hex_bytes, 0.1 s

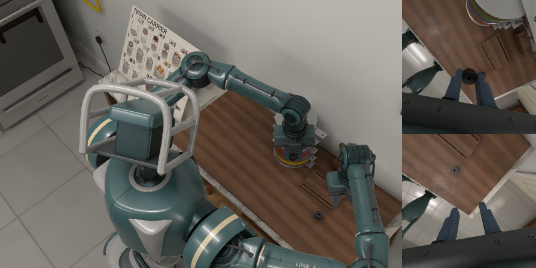R 279 1146 639, 1 100 1, 100 -1 4, 37. L 159 1148 800, 1 100 0, 100 -1 -5, 24. Base. Camera 1378, -8 78 62, 99 10 0

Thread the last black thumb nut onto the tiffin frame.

8537E689E7FD7F3653AA186B7F36EC800800800FFF800800800
